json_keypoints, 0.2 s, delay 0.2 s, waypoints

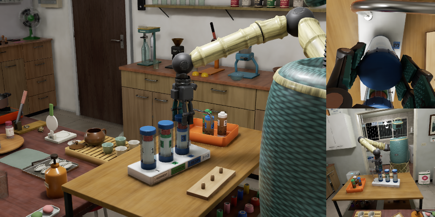R 734 -121 1082, 0 0 -100, -99 14 0, 60. Base. Camera -454 936 1616, 75 -60 -29, -63 -78 -1
{"arm": {"points": [734.1, -121.9, 1201.8, 773.2, -127.0, 1081.7, 694.4, -115.8, 1081.9]}, "base": [0.0, 0.0, 0.000]}

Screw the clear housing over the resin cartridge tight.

{"arm": {"points": [733.1, -119.9, 1201.8, 776.7, -129.1, 1081.5, 687.8, -111.1, 1082.1]}, "base": [0.7, 0.0, 0.001]}
